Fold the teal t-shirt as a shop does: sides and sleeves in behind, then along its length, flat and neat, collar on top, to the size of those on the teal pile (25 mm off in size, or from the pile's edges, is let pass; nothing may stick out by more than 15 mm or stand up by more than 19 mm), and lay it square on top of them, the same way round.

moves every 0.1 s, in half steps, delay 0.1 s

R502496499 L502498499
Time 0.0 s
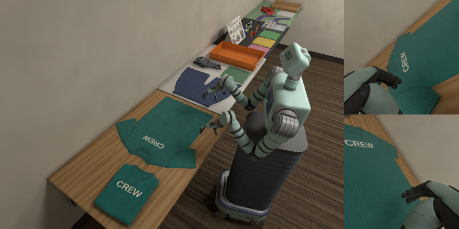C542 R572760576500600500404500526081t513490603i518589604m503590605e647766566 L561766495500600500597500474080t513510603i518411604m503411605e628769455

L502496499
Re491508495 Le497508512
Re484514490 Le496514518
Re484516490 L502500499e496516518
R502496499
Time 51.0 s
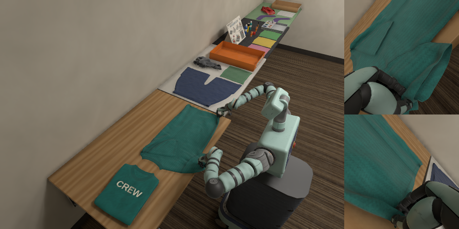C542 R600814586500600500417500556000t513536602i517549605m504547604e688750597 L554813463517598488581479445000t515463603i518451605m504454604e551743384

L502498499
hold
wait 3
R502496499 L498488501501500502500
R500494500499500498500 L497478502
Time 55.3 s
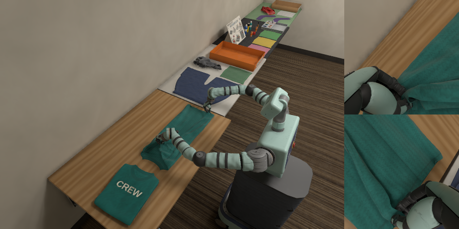C542 R580814600539588474427547550000t514536603i517548605m504547604e654752592 L480814513500600500582500443000t515463603i518451605m504454604e542760440

hold
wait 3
L504494499
L506494498
hold
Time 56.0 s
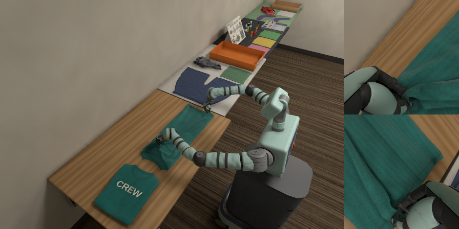C542 R580814599539589474427546550000t514536603i517548605m504547604e654752592 L480814514500600500582500443000t515463603i518451605m504454604e542760440

hold
hold
R500498500 L502498499
R497498500t501512496i500489496m500497499 L500500500t500489495i499512495m500503499
R496496501t500500499i500498498m500503500 L498500501501500502500t499501499i499502498m500496500
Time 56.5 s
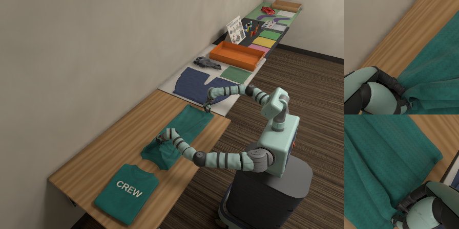C542 R579814600539589474427547550000t514536603i517548605m504547604e653753592 L480814513500600500582500443000t515463603i518451605m504454604e542761440

R497494502t499494501i500501500m500504501 L498498501502498503500t498507501i500500499m500496501
R497494502t499486502i500509500m500509501 L497498500502498503500t498514502i500492500m500490501
R495492504t499489502i500506501m500504501 L496496501504500505500t498511502i500494501m499495501
R491490505502500503500t500489501i500508500m500507500 L495494504503500508500t499511501i500491501m500492501
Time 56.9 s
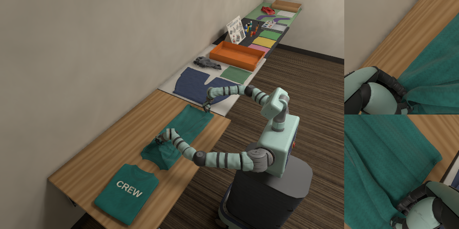C542 R578814601539589474427547550013t513528604i518553605m504553605e652753591 L478814514498600502583502444012t513472604i518448605m504447605e543761441

R489486506503500508500t500489500i500510500m500510500 L494490505503500508500t500512500i500490500m500490500
R485482510506500511500t500490500i500510500m500511500 L492482506506500508500t500511500i500490500m500489500
R483476511511500514500 L491474505506500508500t500507500m500493500
R482468512512500518500m500503500e505486503 L492468503506500508500
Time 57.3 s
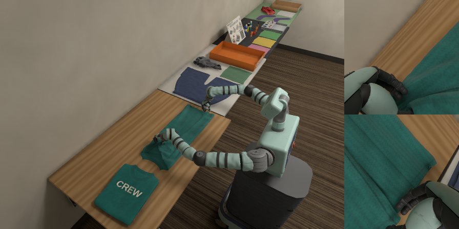C542 R575811603533592477424540551035t513516605i518563605m504564605e652752591 L476812516493600505582509444036t512485604i518436605m504436605e543761441

R482460512515500522500t500499500 L495460504503500508500
R483452511516500523500t500497500i500503500m500502500 L501450502t500503500i500497500m500497500
R487446510516500523500t500498500i500502500 L506442495t500502500i500498500m500498500
R492442506516500523500t500495500i500504500m500504500 L512438493500500497500t500504500i500496500m500496500e494468492
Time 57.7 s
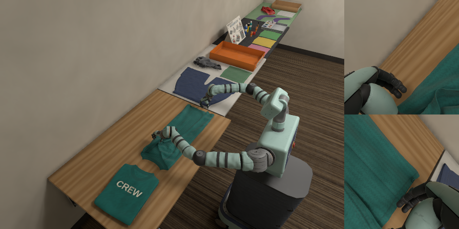C542 R570802606518598488419521555041t512513605i518566605m503566605e656747593 L475803517489599507582513444041t512488604i518434605m504433605e541757439

R494444502515500522500 L515440490498500494500
R498450501512500518500 L517446486495500494500
R500460500510500515500 L519460485494500492500
R500476500505500509500 L514476492
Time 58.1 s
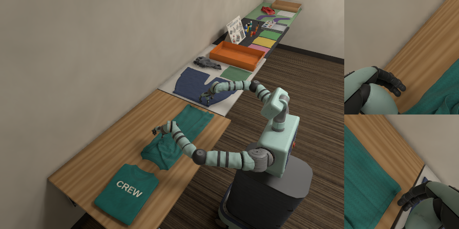C542 R568792607503600499417503556048t512509605i518569605m503569605e662744595 L478792515492600505582509444047t512490604i518431605m504431605e540750436

L506490498
hold
hold
hold
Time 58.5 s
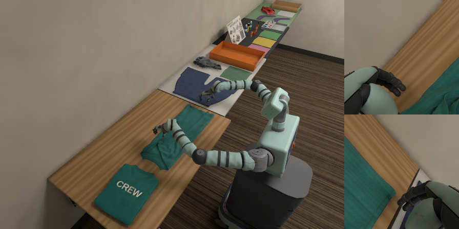C542 R568790608500600500417500556048t512509605i518569605m503570605e662744595 L479790514494600504583507444047t512491604i518431605m504430605e540749436

B507498500
B518495500
R497502502500500500500 B530492500
B540489500
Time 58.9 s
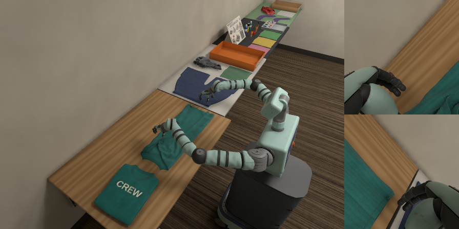C542 R565789611500600500417500556048t512509605i518569605m503570605e657744601 L476789517494600504583508444047t512491604i518431605m504430605e535750442

B547487500
B550486501
B550486501
B547487500
